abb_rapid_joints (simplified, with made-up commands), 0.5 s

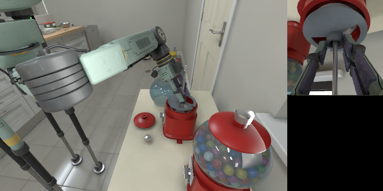R joints 26 105 -87 111 -106 90 -84, 743 214 191, 51 -9 -86, 17 99 0, 30. Torso joints 599. Base. Camera 786 -268 520, -34 75 -57, 93 37 -6
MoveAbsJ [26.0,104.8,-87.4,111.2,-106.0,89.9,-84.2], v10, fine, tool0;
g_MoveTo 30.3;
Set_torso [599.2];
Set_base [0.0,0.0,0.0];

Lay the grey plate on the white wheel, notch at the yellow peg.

MoveAbsJ [25.9,104.7,-87.8,111.2,-106.3,89.6,-84.0], v10, fine, tool0;
g_MoveTo 20.5;
Set_base [0.0,0.1,0.0];
